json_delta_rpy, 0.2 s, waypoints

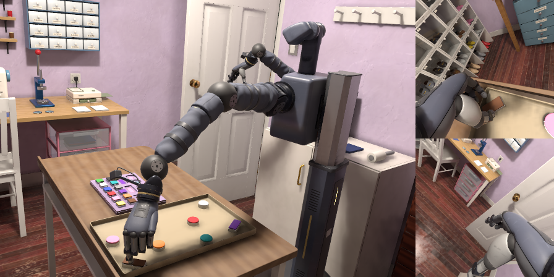R 540 -184 313, 0 0 -100, 100 0 0, 96, tips 15 -12 123, 21 106 124, 4 106 125, -13 107 122, -28 104 102. L -13 907 45, 1 -1 -100, 55 -83 1, 17, tips 15 -24 125, 15 -70 126, 6 -44 74, -10 -40 66, -21 -39 60. Camera -648 1389 616, 63 -72 -30, -74 -67 8

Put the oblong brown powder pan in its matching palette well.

{"right": {"position": {"x": 0.4, "y": -0.5, "z": -0.3}, "rotation": {"roll": 0.0, "pitch": 0.0, "yaw": -0.1}}, "left": {"position": {"x": 0.1, "y": -0.3, "z": -3.2}, "rotation": {"roll": 0.2, "pitch": 0.3, "yaw": 0.1}, "grip": 0.17, "thumb": {"thumb_x": -0.1, "thumb_y": -0.1, "thumb_z": 0.0}, "index": {"index_x": -0.1, "index_y": -0.5, "index_z": 0.0}, "middle": {"middle_x": -0.1, "middle_y": -0.1, "middle_z": 0.2}, "ring": {"ring_x": -0.1, "ring_y": 0.1, "ring_z": 0.0}, "little": {"little_x": 0.4, "little_y": -0.1, "little_z": -0.4}}}
